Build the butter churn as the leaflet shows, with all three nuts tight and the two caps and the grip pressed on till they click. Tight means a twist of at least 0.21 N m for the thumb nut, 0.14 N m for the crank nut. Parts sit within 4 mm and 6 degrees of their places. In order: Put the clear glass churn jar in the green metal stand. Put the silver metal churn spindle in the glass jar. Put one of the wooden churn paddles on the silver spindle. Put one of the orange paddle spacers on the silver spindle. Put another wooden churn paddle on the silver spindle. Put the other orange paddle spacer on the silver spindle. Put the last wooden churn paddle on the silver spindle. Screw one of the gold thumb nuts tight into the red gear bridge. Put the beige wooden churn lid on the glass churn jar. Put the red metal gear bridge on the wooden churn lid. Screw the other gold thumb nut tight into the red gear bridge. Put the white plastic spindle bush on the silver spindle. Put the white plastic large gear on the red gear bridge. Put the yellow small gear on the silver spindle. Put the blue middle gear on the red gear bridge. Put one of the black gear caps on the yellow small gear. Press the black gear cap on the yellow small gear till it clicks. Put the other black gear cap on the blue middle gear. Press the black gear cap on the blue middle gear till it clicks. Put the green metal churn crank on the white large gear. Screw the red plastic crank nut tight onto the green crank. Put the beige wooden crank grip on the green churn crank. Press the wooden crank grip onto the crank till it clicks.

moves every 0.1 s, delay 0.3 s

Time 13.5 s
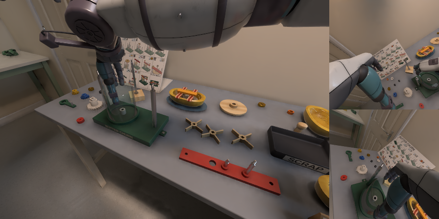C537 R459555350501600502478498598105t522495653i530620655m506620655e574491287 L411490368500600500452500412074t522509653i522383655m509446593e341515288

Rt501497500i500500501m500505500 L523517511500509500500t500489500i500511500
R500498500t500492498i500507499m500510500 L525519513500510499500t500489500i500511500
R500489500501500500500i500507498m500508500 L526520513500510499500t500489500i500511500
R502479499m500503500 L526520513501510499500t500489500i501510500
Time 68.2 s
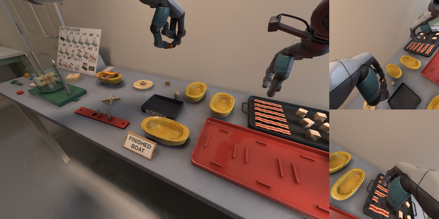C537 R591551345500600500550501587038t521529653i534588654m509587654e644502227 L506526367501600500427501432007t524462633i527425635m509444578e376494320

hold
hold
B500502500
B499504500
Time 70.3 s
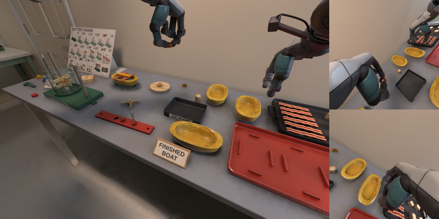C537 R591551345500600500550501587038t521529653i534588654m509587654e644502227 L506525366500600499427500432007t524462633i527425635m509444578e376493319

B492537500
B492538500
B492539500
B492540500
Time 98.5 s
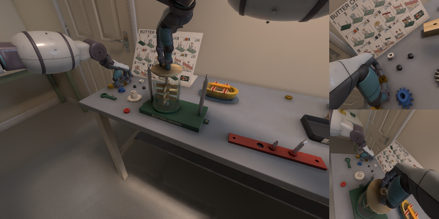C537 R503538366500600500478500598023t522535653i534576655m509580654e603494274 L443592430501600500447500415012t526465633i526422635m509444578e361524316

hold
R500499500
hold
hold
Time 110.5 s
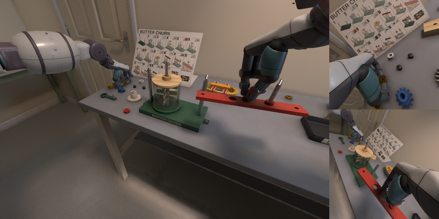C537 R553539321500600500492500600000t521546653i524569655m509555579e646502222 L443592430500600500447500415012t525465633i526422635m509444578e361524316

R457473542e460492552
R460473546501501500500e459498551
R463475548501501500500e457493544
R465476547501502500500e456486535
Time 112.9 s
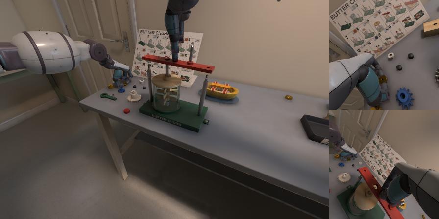C537 R511529363504600505509495599000t522546653i524569655m509555579e602487271 L443592430501600500447500415012t525465633i526422635m509444578e361524316

hold
hold
hold
R499499500499498499500
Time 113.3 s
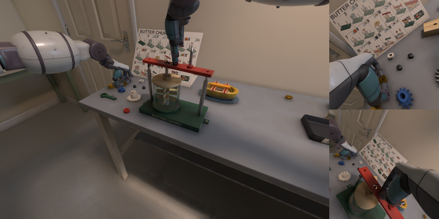C537 R511531363504600505509495599000t522546653i524569655m509555579e603487271 L443592429501600500447500415012t525465633i526422635m509444578e361524316

R499500500499496498500
R500502500500496498500
R500504500500498498500
R500505500
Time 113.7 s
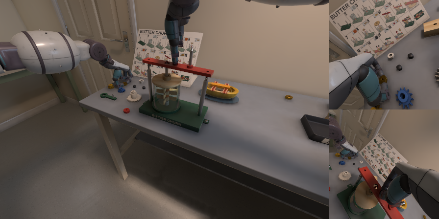C537 R511531363505600504507496600000t522546653i524569655m509555579e603487271 L443592430501600500447500415012t525465633i526422635m509444578e361524316

R499504500
R500502500
hold
hold
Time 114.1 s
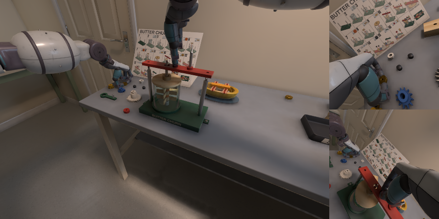C537 R511533363507600504504496600000t522546653i524569655m509555579e602488272 L443592429501600500447500415012t525465633i526422635m509444578e361524316

hold
R500504500
R500509500 Lt499494498
R500511500
R500509500
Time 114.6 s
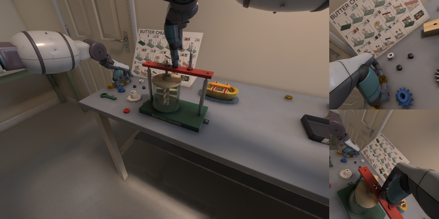C537 R511533363507600504504496600000t522546653i524569655m509555579e603489272 L443592429501600500447500415012t525465633i526422635m509444578e361524316

hold
R500501500
hold
hold
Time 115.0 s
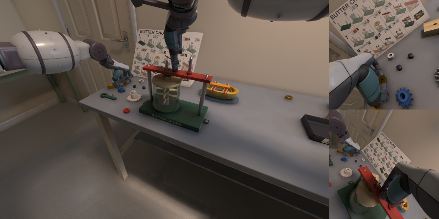C537 R511537363507600504504495600000t522546653i524569655m509555579e603491272 L443592429501600500447500415012t524465633i526422635m509444578e361524316

R500500500t502508497i501492497
Rt500499500i500499500
Ri500501500
hold
Rt501500500i500501500
Rt501499500
Rt500495500i499505500m500500501
Rt500492500i499509499m500500502
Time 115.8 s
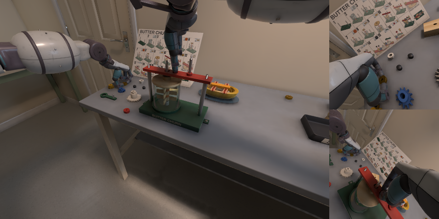C537 R511538363507600504504496600000t522544653i524571655m509555579e603491272 L443592430501600500447500415012t524465633i526422635m509444578e361524316

Rt499494500m500499509
Rt499498500i499504500m500499506
R500494500m500497506e500494497
R500482500m500499505e498489496 Lt502494498
R506470501i500499500m500499504e500487493
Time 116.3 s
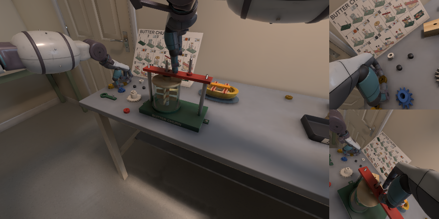C537 R511538363507600504504496600010t522537653i523580654m509554585e603491272 L443592430501600500447500415012t524465633i526422635m509444578e361524316

R516465503e505489490
R523469504m500501502e509491488
R523479505
R516489503
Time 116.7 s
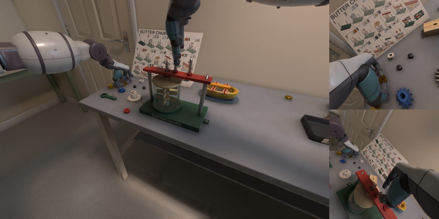C537 R513529363508600504504495600008t521537653i523580655m509553590e603488271 L443592430501600500447500415012t525465633i526422635m509444578e361524316

R507496502m500501501
hold
hold
hold
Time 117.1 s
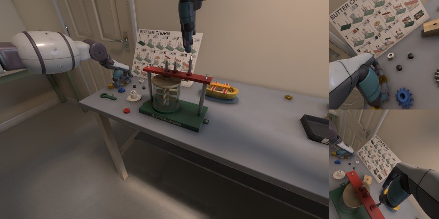C537 R521521364507600504504496600009t521537653i523579655m509554592e606485267 L443592430501600500447500415012t525465633i526422635m509444578e361524316

Rt500498501i500503501
Rt500488503i499515503
Rt500470503i499528502
Rt501462500i499540498
Rt500463496i499534495
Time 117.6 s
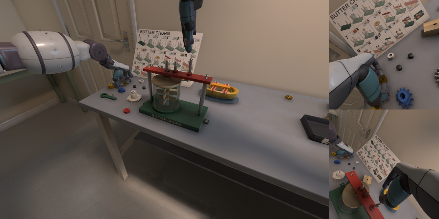C537 R521521365507600504504496600012t521536654i523582655m509554592e606485267 L443592430501600500447500415012t525465633i526422635m509444578e361524316

hold
hold
Rt500496499
hold
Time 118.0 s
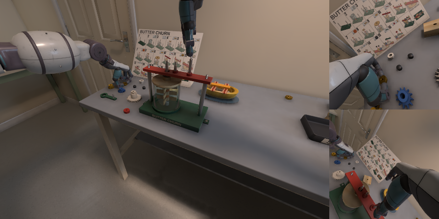C537 R521521365507600504504495600076t521493654i521625654m509554593e606485267 L443592430501600500447500415012t525465633i526422635m509444578e361524316

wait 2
R511504502500499500500t500503501i500492502 L500490500
R523508504t500506501i500488502 L501477499
R539513507500499501500t500509501i500487501e524515488 L505462496500499500500
R549516508499499502500t500510500i500489500e528518485 L509453490500498500500
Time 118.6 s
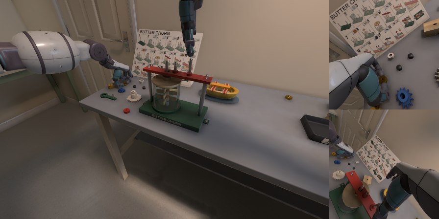C537 R521521365507600504504495600085t521486652i521629653m509554593e607485267 L443592429500600499447500415012t525465633i526422635m509444578e361524316

R557519509t500510500i500490500e531521482 L516450481500496500500
R559520510t500510500i500490499e530522481 L523453472500495501500
R560521511500499501500t500511500i500489493e528524482 L529461465500494501500
R560521511499499501500t500510499i501490487e526524482 L533468461500493500500
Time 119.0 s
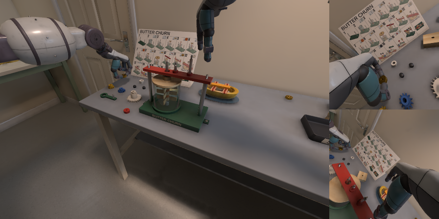C537 R538527368506600504502496600065t521498653i521612654m509554593e615491262 L445576427501600500448500414012t525465633i526422635m509444578e360521314

R560521511499499501500t501510494i503491484e523523483 L535471458499492500500
R560521511t502511486i503492488e520521484 L535472457499492500500
R560521511500499501500t502511482i501496494e518519484 L536472457499492500500
R560521511t501509486i500496498 L536472458499492500500
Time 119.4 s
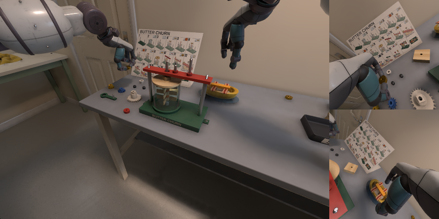C537 R564536372505600502501497600044t521511652i523597644m509554593e627501255 L457560411501600501457501410012t525465633i526422635m509444578e358517312

R560520510500499500500 L536472458499492500500
R560521510500499500500t500503498i500498500 L536472458500492500500
R560521511500499501500e509517493 L532475461500493500500e517477508
R560521511499499501500t500498502e506515495 L528479467499494500500e516480508
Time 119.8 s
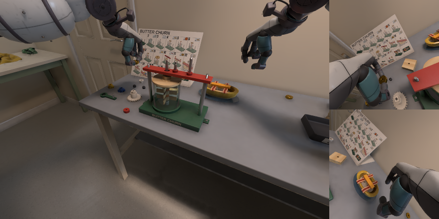C537 R589544376503600502500498600027t524525634i525590635m509554593e635509248 L472547393501600500468500405012t525465633i526422635m509444578e361511313

R559520511t500501500e504516498 L519491478
R559521511500499500500e502515502 L511501488499498500500
R559521511500499500500e500515504 L504504495
R559520511500499500500e497515508
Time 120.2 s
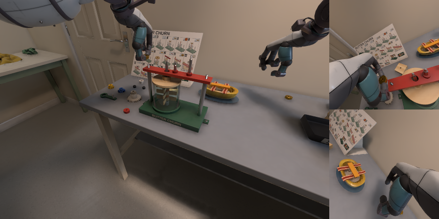C537 R614554381502600501498499600025t524526634i525589635m509554593e639517245 L485538378501600501477501403012t525465633i526422635m509444578e367502316

R559522510500499501500e494515513 L500500500499500500500
R558521511
R550524509500499500500
R539527507
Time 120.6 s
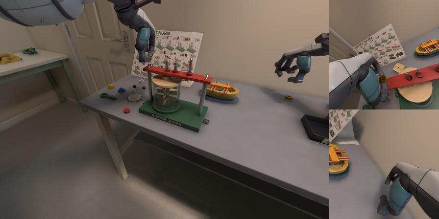C537 R640563385500600500496500600023t524527633i525589635m509554593e639524247 L486539375500600500479500402012t525465633i526422635m509444578e369500316

R522525505
R507520502
R500510500
R500503500
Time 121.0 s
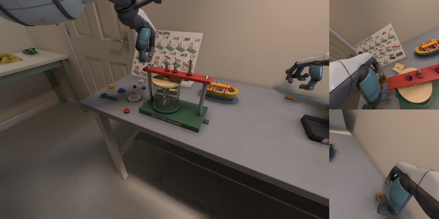C537 R660573388499600500495500600023t524527633i525589635m509554593e634531255 L486539376500600499479499402012t525465633i526422635m509444578e369500316

R500500500
hold
R500502500 L500501500
R502510501 L500505500501500501500
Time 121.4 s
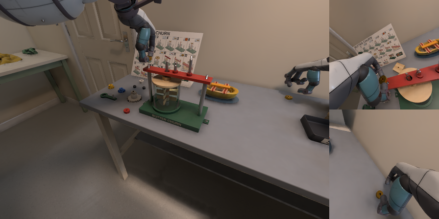C537 R661577389500600500495500600023t524527633i525589635m509554593e633534256 L486539376500600499479499402012t525465633i526422635m509444578e369500317

R504519502 L500509501502500501500
R503527503e498510503 L501510502502500500500
R502529502e500510502 L500510501501500500500
R500524501 L500509500
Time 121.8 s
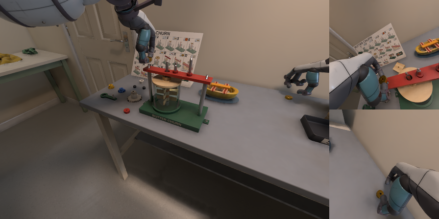C537 R661580389500600500495500600023t524527633i525589635m509554593e634535256 L486541376500600500479500402012t525465633i526422635m509444578e369500317

R500517500 L500508500
R500507500 L500504500
hold
hold
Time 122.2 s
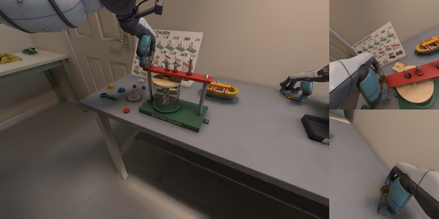C537 R662591389500600500495500600023t524527633i525589635m509554593e633539256 L486544376500600502479501402012t525465633i526422635m509444578e368501316

hold
Lt500497499i501503499
Lt501500500i500501500
Lt500501500i500499500
Ri500500501 Lt500501500
Lt500501500i500499500
Lt500502500
Lt500503499i500498499
hold
